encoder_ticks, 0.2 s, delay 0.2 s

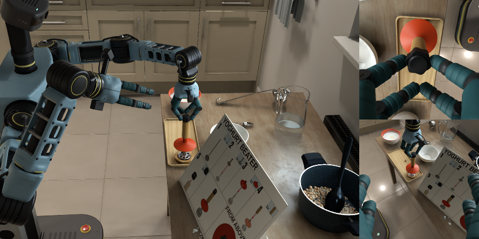R joints 69 84 -10 114 -53 87 -102, 370 -268 1215, 52 64 -57, 81 -57 11, 112, tips 19 -66 131, 19 66 131, -19 66 131, -19 -66 131. L joints 94 5 -77 54 -95 103 -128, 562 24 947, 0 -1 -100, -100 -4 0, 23, tips 19 19 131, 19 -20 131, -19 -6 126, -19 8 127. Torso joints 589. Base. Camera 403 -1181 1778, 9 81 -58, 100 -9 3
2829,3007,1933,3345,1440,3042,885,112,19,-66,131,19,66,131,-19,66,131,-19,-66,131,3114,2106,1177,2668,968,3218,587,23,19,19,131,19,-20,131,-19,-6,126,-19,8,127,589,0,0,2048

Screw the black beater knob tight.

2831,3005,1932,3344,1439,3044,887,112,19,-66,131,19,66,131,-19,66,131,-19,-66,131,3124,2077,1163,2603,973,3209,184,8,19,9,127,19,-4,125,-19,-4,125,-19,6,126,588,0,0,2048
